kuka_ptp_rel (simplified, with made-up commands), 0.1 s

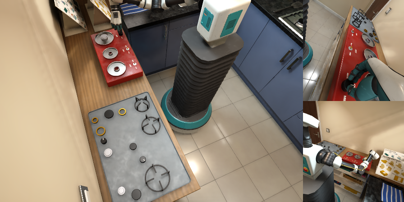R joints 35 47 71 77 -103 -73, 466 -469 1019, 0 0 -100, 36 93 0, 12, tips 15 34 124, 23 60 125, 6 61 125, -10 40 66, -21 39 59. Torso joints 442. Base. Camera 758 676 1975, -21 -44 -87, -90 44 0

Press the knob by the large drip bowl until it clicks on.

GRIP(4.9)
SET_thumb({thumb_x -1.3, thumb_y -9.6, thumb_z 4.2})
SET_index({index_x 0.9, index_y 3.5, index_z 1.9})
SET_middle({middle_x 0.0, middle_y 2.8, middle_z 2.4})
SET_ring({ring_x 0.0, ring_y 0.0, ring_z 0.9})
SET_little({little_x 0.9, little_y 0.0, little_z 1.0})
